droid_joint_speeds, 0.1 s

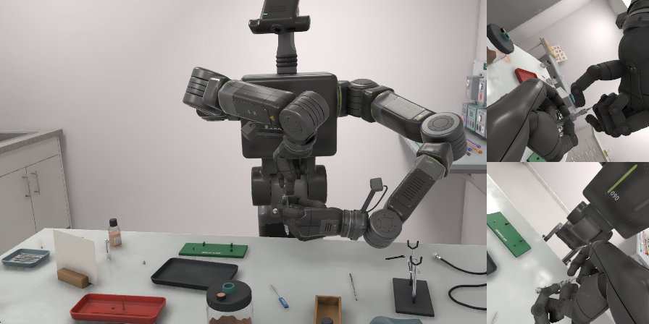R joints 103 0 -111 50 140 -115 -140, 441 -30 197, -8 0 -100, -98 -17 8, 7, tips 18 31 107, 18 63 108, 7 44 74, -10 40 66, -21 39 60. L joints 78 27 -114 75 -146 -58 -38, 436 -39 176, -65 -73 21, -75 67 2, 0, tips 18 -36 106, 19 -55 108, 7 -45 62, -11 -43 55, -23 -42 51. Torso joints 370. Base. Camera 1378 -72 502, -97 -5 -24, -4 100 -4

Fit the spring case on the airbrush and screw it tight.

[0.01, 0.01, 0.02, 0.05, 0.01, 0.02, 0.04, 0.94, -0.010, 0.021, 0.000, -0.004, -0.017, -0.002, 0.000, 0.000, 0.000, 0.000, 0.000, 0.000, 0.000, 0.000, 0.000, 0.00, 0.00, 0.00, 0.01, 0.00, 0.00, 0.00, 1.00, 0.000, 0.000, 0.000, 0.000, 0.000, 0.000, 0.000, 0.000, 0.000, 0.000, 0.000, 0.000, 0.000, 0.000, 0.000, 0.000, 0.000, 0.000, 0.00]
